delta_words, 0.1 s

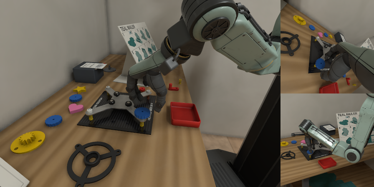R 26 227 367, 10 99 12, -76 0 65, 52, tips 20 21 148, 31 91 150, 9 92 150, -13 48 79. Camera 317, 1 48 88, 100 -2 0

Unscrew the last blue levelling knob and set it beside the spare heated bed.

R left 9 down 2 near 2 tipnear 3 cw 18 tipleft 5 open 1t500500500i500500500m500500500r500500500
